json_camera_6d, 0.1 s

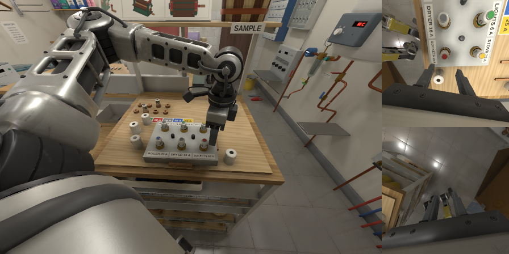R 441 167 195, 0 75 66, 62 52 -59, 32. L 75 25 406, -1 75 67, 31 -63 71, 52. Base. Head 38 41. Camera 399, 0 -75 -66
{"right": {"position": [0.441, 0.167, 0.195], "rotation": [0.784, -0.412, 0.465, 0.621, 0.518, -0.588], "gripper": 0.032}, "left": {"position": [0.075, 0.025, 0.406], "rotation": [-0.950, -0.213, 0.227, 0.311, -0.630, 0.711], "gripper": 0.052}, "base": [0.000, 0.000, 0.000], "head": [0.658, 0.721]}

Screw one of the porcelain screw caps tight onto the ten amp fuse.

{"right": {"position": [0.441, 0.168, 0.195], "rotation": [0.784, -0.411, 0.466, 0.621, 0.519, -0.587], "gripper": 0.032}, "left": {"position": [0.115, 0.046, 0.399], "rotation": [-0.991, 0.090, -0.103, -0.137, -0.658, 0.741], "gripper": 0.052}, "base": [0.000, 0.000, 0.000], "head": [0.658, 0.721]}
